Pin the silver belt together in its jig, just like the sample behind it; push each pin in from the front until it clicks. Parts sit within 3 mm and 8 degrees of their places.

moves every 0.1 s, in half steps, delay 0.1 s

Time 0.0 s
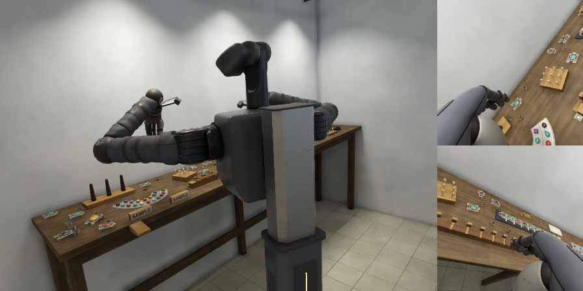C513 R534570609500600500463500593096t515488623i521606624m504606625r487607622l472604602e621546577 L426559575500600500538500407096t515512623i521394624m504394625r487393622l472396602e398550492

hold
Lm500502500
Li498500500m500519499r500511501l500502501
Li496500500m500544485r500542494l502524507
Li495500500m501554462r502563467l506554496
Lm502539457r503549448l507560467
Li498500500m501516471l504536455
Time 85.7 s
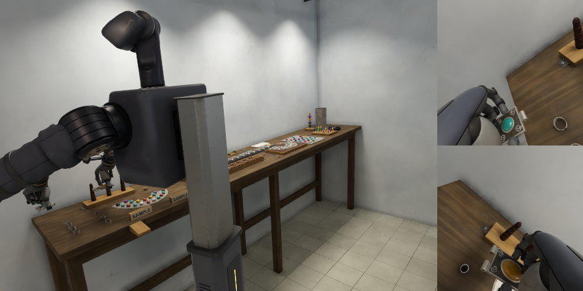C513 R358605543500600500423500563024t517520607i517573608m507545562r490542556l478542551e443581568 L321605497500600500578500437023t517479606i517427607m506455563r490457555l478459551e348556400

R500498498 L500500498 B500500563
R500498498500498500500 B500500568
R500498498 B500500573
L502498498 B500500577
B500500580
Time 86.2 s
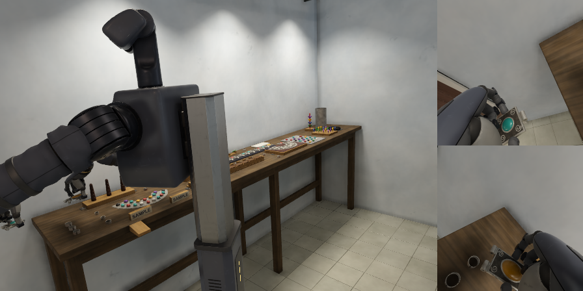C513 R341605516500600500410500543024t517520607i517573608m507545562r490542556l478542551e416581559 L315606463500600500590500457023t517479606i517427607m506455563r490457555l478459551e367556372

B500500582
B500500583
B500500583
B500500583
B500500582
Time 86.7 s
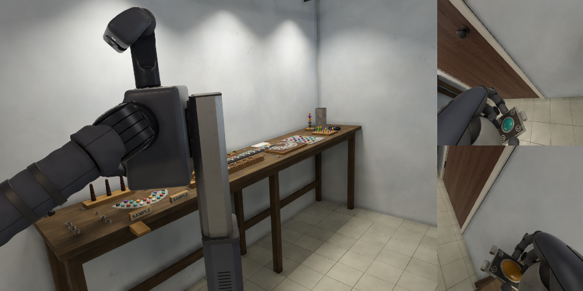C513 R329605472500600500401500510024t517520607i517573608m507545562r490542556l478542551e387581540 L322605413500600501599500489023t517479606i517427607m506455563r490457555l478459551e398556347

L500500500498500500500 B500500580
B500500577
B500500573
B500500568
L500498502 B500500562
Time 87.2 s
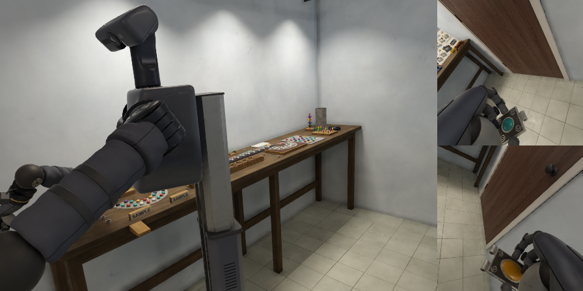C513 R330605438500600500401500485024t517520607i517573608m507545562r490542556l478542551e367581515 L339606379500600500599500515023t517479606i517427607m506455563r490457555l478459551e432556333

B500500557
B500500550
L500498502 B500500543
R500500502 B500500535
B500500528
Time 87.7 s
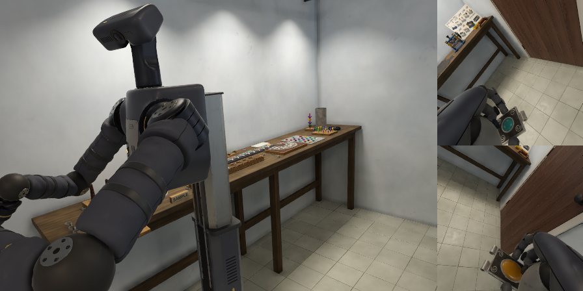C513 R337605411500600500406500465024t517520607i517573608m507545562r490542556l478542551e358581497 L358605355500600500594500535023t517479606i517427607m506455563r490457555l478459551e454556330

L498500502 B500500520
R498498502 B500500511
R498498504 L498500502
B496500500
R500500502500502500500 B491500499
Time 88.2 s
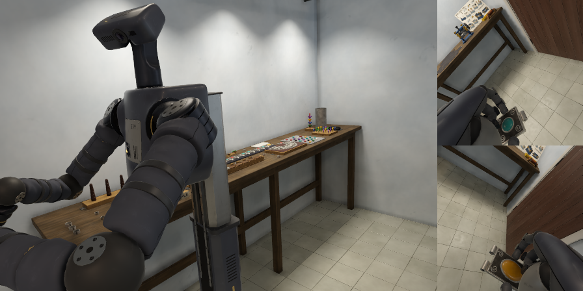C513 R338605407500600500408500461024t517520607i517573608m507545562r490542556l478542551e357581494 L361606351500600500592500539023t517479606i517427607m506455563r490457555l478459551e459556330

B485500499
B480500500
B474500500
B469500500
B465500500
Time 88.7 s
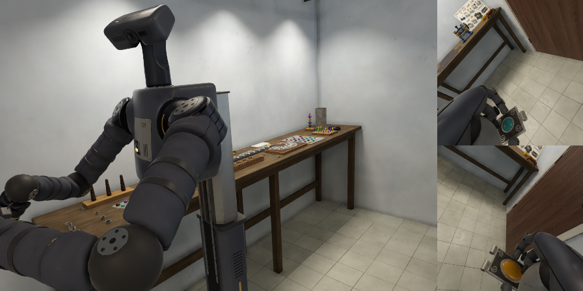C513 R348605414500600500407500462024t517520607i517573608m507545562r490542556l478542551e367581501 L371606359500600500592500538023t517479606i517427607m506455563r490457555l478459551e469556337

B460500500
B456500500
B451500500
B447500500
B443500500
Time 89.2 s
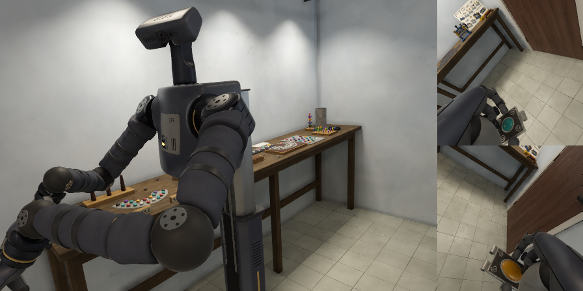C513 R368605428500600500407500462024t517520607i517573608m507545562r490542556l478542551e387581515 L391606373500600500592500539023t517479606i517427607m506455563r490457555l478459551e489556351

B440500500
B437500500
B434500500
B432500499
B430500499
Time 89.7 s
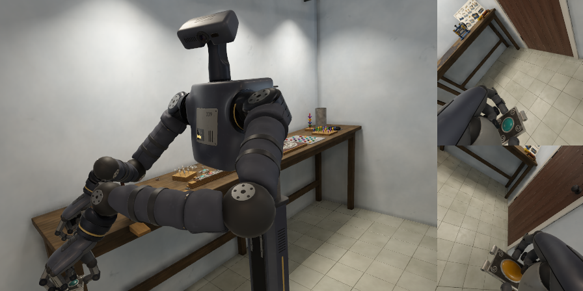C513 R397605448500600500407500462024t517520607i517573608m507545562r490542556l478542551e415581535 L419606393500600500592500538023t517479606i517427607m506455563r490457555l478459551e517556371

B428500500
L500498502 B426500500
B425500500
B425500500
B425500500
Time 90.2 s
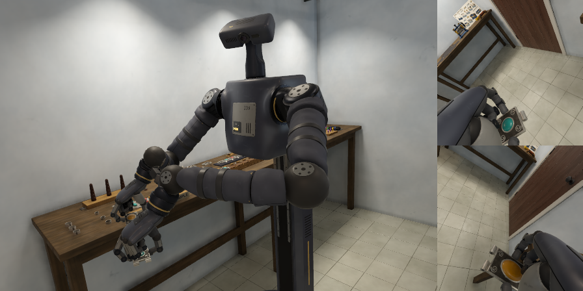C513 R426605469500600500407500462024t517520607i517573608m507545562r490542556l478542551e448581559 L449605414500600500592500538023t517479606i517427607m506455563r490457555l478459551e549556395

B426500500
B426500500
Lt499495498 B427500500
B428500500
B430500500
